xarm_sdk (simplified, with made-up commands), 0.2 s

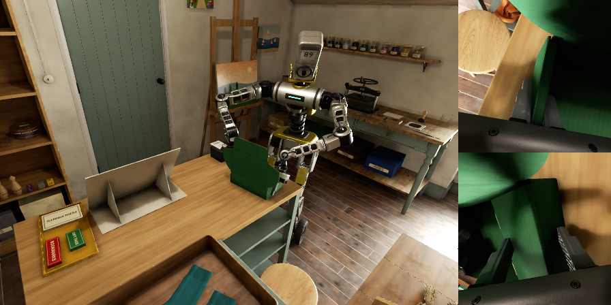R 499 -115 70, 19 46 -87, -11 -87 -48, 61. L 547 96 25, 48 -6 -88, -12 -99 0, 9. Base. Camera 1580 475 845, -74 -46 -48, -55 84 4
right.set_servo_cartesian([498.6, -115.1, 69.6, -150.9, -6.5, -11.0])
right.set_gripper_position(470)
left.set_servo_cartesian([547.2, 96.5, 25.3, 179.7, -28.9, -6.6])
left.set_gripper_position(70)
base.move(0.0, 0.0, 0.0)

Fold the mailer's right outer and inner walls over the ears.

right.set_servo_cartesian([504.8, -114.5, 59.1, -158.7, -11.5, -11.7])
right.set_gripper_position(440)
left.set_servo_cartesian([547.9, 95.6, 23.3, 179.1, -30.2, -6.6])
left.set_gripper_position(49)
